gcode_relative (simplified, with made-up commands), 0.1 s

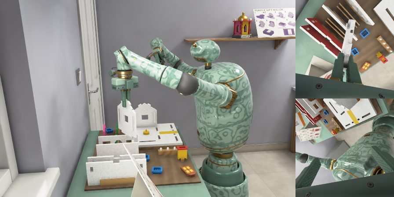R 345 -251 1189, -8 74 -66, -42 -63 -65, 110. L 575 328 1129, 1 3 -100, -86 -51 -3, 7. Base. Camera 549 1469 1479, -6 -96 -28, -100 7 -3

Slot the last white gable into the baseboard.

T2 G91 G1 X-6.4 Y-12.5 Z-1.7 A0.1 B0.1 C-6.8 S7.3
